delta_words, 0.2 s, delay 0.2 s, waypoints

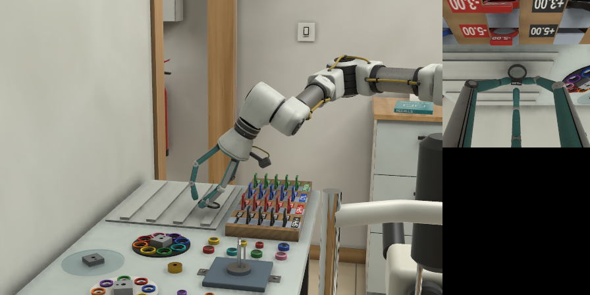R -49 497 1485, -51 86 11, -60 -26 -75, 21, tips 0 -18 200, 15 11 200, -12 7 198. Base. Camera 542, 0 24 97, 100 0 0

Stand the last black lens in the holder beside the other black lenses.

R up 7 near 74 tipaway 2 tipleft 9 close 14t500504499i496493498m500500500 B500499500
